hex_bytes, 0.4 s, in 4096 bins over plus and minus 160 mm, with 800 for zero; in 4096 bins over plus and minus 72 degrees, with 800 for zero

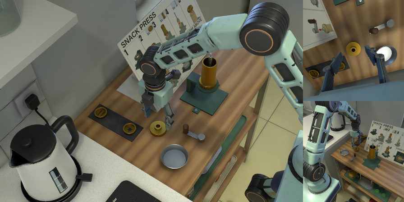R -30 1106 782, 1 100 0, 79 -1 -61, 78. Base. Camera 1176, -4 79 61, 100 5 0

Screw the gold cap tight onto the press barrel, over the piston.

7E180285D8017FE7E86FC800800800
